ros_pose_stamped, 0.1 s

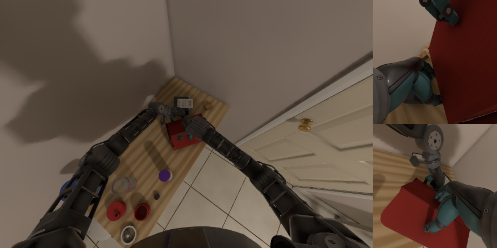R 443 -30 1014, -18 -3 -98, 95 24 -18, 75, tips 15 2 124, 21 92 125, 4 92 125, -13 92 122. L 580 29 889, -1 -1 -100, -32 95 0, 55, tips 15 -12 124, 21 -82 125, 4 -82 125, -13 -82 121. Base. Camera 217 -4 1682, 38 -3 -93, -7 -100 0
right_pose: {position: {x: 0.4435, y: -0.0295, z: 1.0142}, orientation: {x: -0.614, y: -0.784, z: 0.068, w: 0.062}}
right_gripper: {position: 0.0753}
right_thumb: {thumb_x: 0.0150, thumb_y: 0.0015, thumb_z: 0.1244}
right_index: {index_x: 0.0213, index_y: 0.0920, index_z: 0.1253}
right_middle: {middle_x: 0.0039, middle_y: 0.0917, middle_z: 0.1251}
right_ring: {ring_x: -0.0128, ring_y: 0.0924, ring_z: 0.1215}
left_pose: {position: {x: 0.5802, y: 0.0286, z: 0.8885}, orientation: {x: 0.162, y: -0.987, z: 0.002, w: 0.005}}
left_gripper: {position: 0.0553}
left_thumb: {thumb_x: 0.0150, thumb_y: -0.0116, thumb_z: 0.1241}
left_index: {index_x: 0.0213, index_y: -0.0817, index_z: 0.1251}
left_middle: {middle_x: 0.0040, middle_y: -0.0819, middle_z: 0.1253}
left_ring: {ring_x: -0.0126, ring_y: -0.0819, ring_z: 0.1214}
base: {forward: 0.0000, left: 0.0000, turn_left: 0.000}

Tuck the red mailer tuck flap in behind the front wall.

right_pose: {position: {x: 0.4495, y: -0.0284, z: 0.9940}, orientation: {x: -0.619, y: -0.785, z: 0.020, w: 0.021}}
right_gripper: {position: 0.0751}
right_thumb: {thumb_x: 0.0152, thumb_y: 0.0025, thumb_z: 0.1244}
right_index: {index_x: 0.0212, index_y: 0.0914, index_z: 0.1253}
right_middle: {middle_x: 0.0039, middle_y: 0.0919, middle_z: 0.1251}
right_ring: {ring_x: -0.0128, ring_y: 0.0926, ring_z: 0.1215}
left_pose: {position: {x: 0.5762, y: 0.0279, z: 0.8845}, orientation: {x: 0.162, y: -0.987, z: 0.001, w: 0.005}}
left_thumb: {thumb_x: 0.0152, thumb_y: -0.0119, thumb_z: 0.1238}
left_middle: {middle_x: 0.0041, middle_y: -0.0821, middle_z: 0.1253}
left_ring: {ring_x: -0.0126, ring_y: -0.0812, ring_z: 0.1214}
base: {forward: 0.0000, left: 0.0001, turn_left: 0.000}
